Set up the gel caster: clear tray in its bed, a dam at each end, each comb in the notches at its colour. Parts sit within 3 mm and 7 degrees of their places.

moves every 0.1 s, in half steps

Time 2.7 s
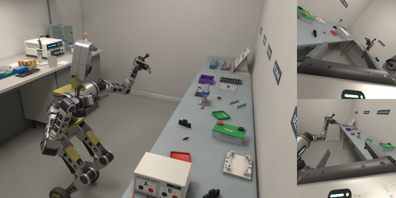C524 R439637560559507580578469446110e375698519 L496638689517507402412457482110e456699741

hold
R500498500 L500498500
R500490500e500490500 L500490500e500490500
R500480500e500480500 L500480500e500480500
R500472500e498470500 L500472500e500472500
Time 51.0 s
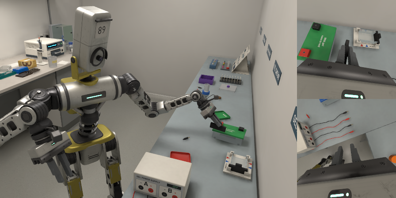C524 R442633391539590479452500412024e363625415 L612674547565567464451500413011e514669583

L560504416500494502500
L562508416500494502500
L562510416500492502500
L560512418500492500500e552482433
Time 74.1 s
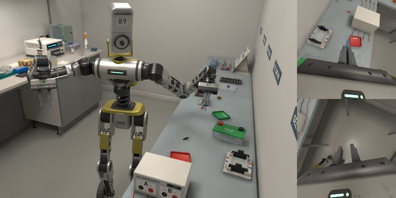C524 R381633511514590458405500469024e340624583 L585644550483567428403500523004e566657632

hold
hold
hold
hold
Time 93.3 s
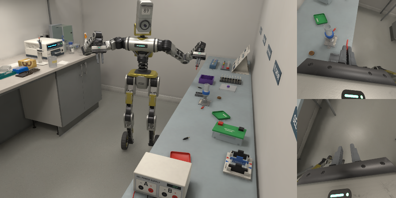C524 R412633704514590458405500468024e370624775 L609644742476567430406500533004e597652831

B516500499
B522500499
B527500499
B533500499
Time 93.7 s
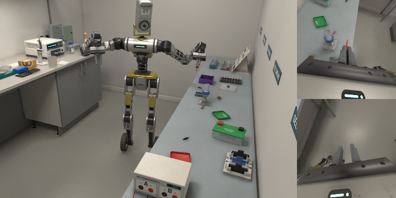C524 R411633697514590458405500469024e369624767 L607644734476567430406500533004e595652822

B538500499
B543500499
B548500498
B553500498
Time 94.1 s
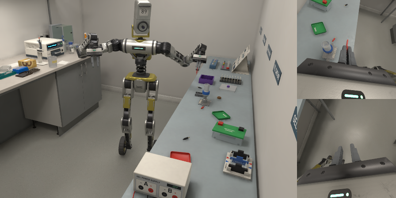C524 R407633677514590458405500469024e365624748 L604644713475567430406500533004e592652803

B557500498
B561500498
B564500498
B566500498
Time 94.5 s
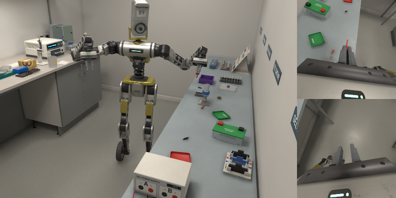C524 R402633651513590458405500470024e361624723 L599644686475567430406500534004e588652776

B568500498
B570500498
B571500498
B572499498
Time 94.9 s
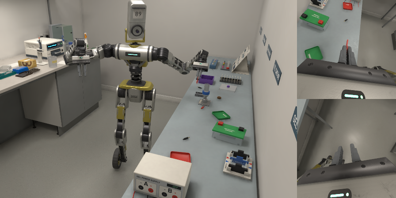C524 R397633621513590458405500470024e356624693 L594644655474567430406500535004e583652744

B572499497
B571500497
B570500498
B569500498
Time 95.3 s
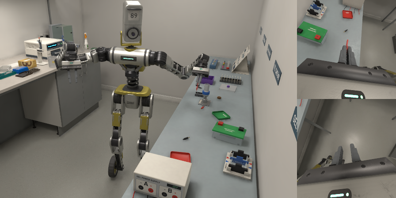C524 R390633590513590458404500471024e350624663 L588644623474567430406500535004e578652712

B567500498
B564500498
B561500498
B558500498
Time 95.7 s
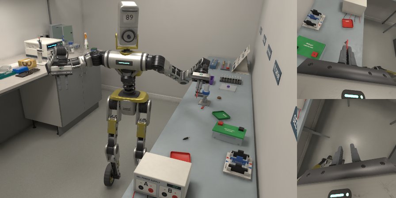C524 R384633562513590458404500471024e345624635 L582644594473567431407500536004e573652683

B554500498
B549500498
B544500499
B539500499
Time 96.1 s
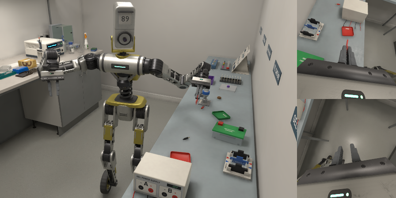C524 R380633541512590458404500472024e340624614 L577644571473567431407500536004e569652661

B534500499
B529500499
B523500499
B516500499
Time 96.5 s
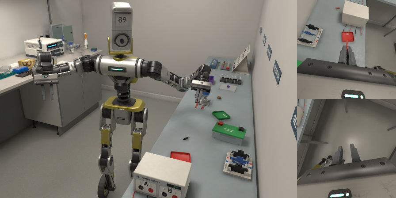C524 R377633528512590458404500472024e338624601 L575644558473567431407500537004e566652648

B510500500
hold
hold
hold
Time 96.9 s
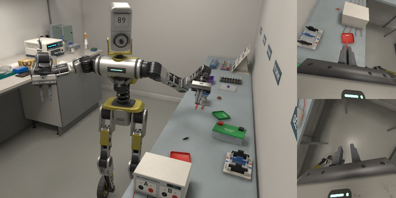C524 R377633526512590458404500472024e337624599 L574644555473567431407500537004e566652645

hold
hold
L522510481500490500500e504506488
L543520463500478500500e507518468
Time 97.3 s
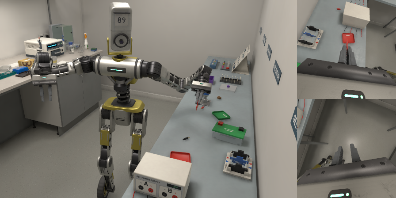C524 R376633526512590458404500472024e337624599 L576644554475567430406500534004e566652644

L557524449502470500500e511516464
L565528444502464500500
L567530444502462500500
L567530444500462500500
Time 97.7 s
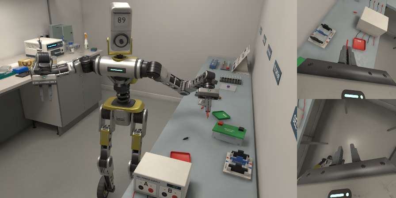C524 R377633526512590458404500472024e337624599 L590651542493568427400499509004e569654637

L565530446500462498500
L563530448502462498500
L559530450502462500500
L557530453500462500500
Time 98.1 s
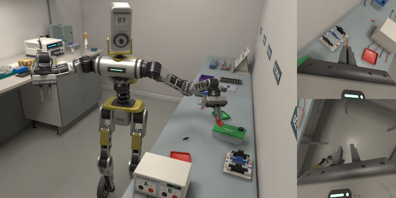C524 R377633526512590458404500472024e337624599 L603657531513569429402500481004e573652630

L557530455500464500500
L555528457500464500500
L551528461500462500500e521478463
L547530463502462500500e521474463
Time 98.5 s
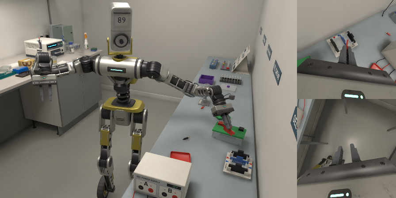C524 R377633526512590458404500472024e337624599 L615664521532569435411500455004e577649622

L541532467502462500500
L537530469500462500500
L533530473500464502500
L529530477502464502500
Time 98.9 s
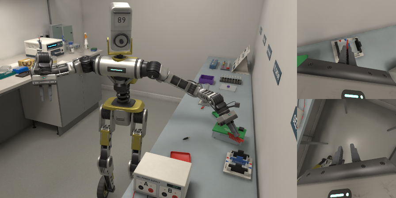C524 R377633526512590458404500472024e337624599 L623670515547570446425500434004e580646612

L527530479502464502500
L525532479500464502500
L526538481500464500500
L524542481500466500500e505472444
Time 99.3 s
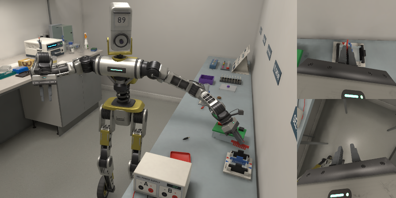C524 R377633526512590458404500472024e337624599 L630678510560571464449500414004e582642600

L516548488500478500500e507466456
L508550496500488502500e499488474
L502534500
hold
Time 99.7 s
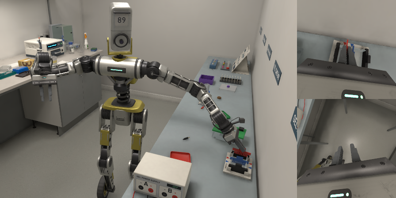C524 R377633526512590458404500472024e337624599 L633687508564571471459499409004e582639594

hold
hold
L500502500
hold
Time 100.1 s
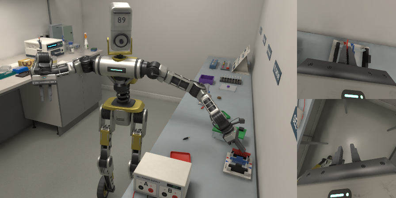C524 R377633526512590458404500472024e337624599 L632688508564571471459499409004e582639594

L500502502502500500500
L500502504
L500506504
L500508502
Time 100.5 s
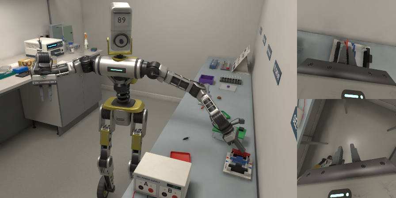C524 R377633526512590458404500472024e337624599 L632689508564572472459500409004e582639594

L500512500
L500512500
L500510500
L500510500
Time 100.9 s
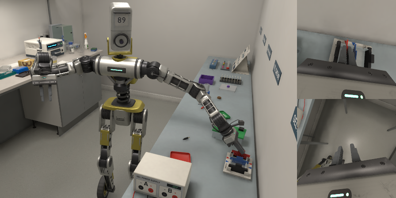C524 R377633526512590458404500472024e337624599 L633691508564572471459500409004e581640594

L500512500
L500510500
L502504500
L502504500500500498500
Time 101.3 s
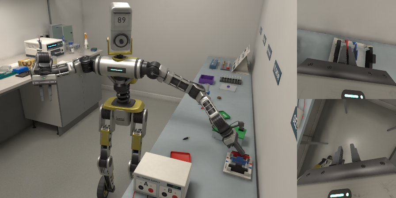C524 R377633526512590458404500472024e337624599 L633693508564572472459500409004e581641593

L500506500498500494500e502494502
L498508500496500492500e504492504
L496508500496500494500e504494504
L498510500498500496500e500500504
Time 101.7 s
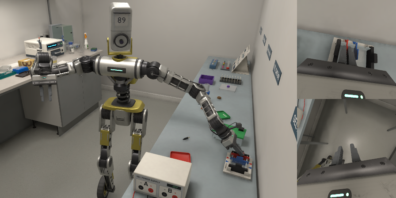C524 R377633526512590458404500472024e337625599 L632695509567568470459500409004e581640594

L500510500
L500510500
L498506500
L498504502
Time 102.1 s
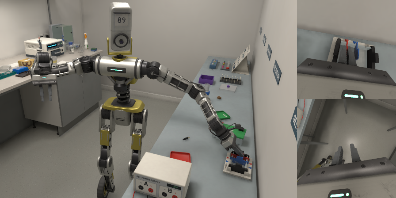C524 R376633526512590458404500472024e337624599 L632696508568567470459500409004e581641594

hold
hold
L500504500502500500510
L500504500502500500509
